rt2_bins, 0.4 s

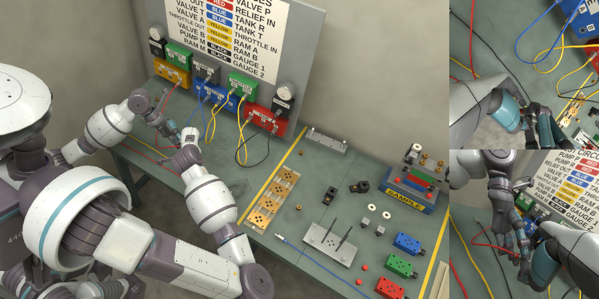R 578 -77 928, 31 17 -94, 81 47 35, 2, tips 24 41 133, 28 71 136, 9 56 79. L 566 -59 930, -15 -95 -26, -29 -21 93, 16, tips 21 -33 154, 23 -83 154, 9 -54 93. Base. Camera -68 -651 2067, 50 32 -80, 56 -83 2

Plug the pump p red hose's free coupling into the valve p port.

0 128 128 128 128 128 128 255 128 128 128 128 128 128 128 128 128 128 128 128 128 128 128 242 128 122 128 128 132 128 128 128 128 128 128 128
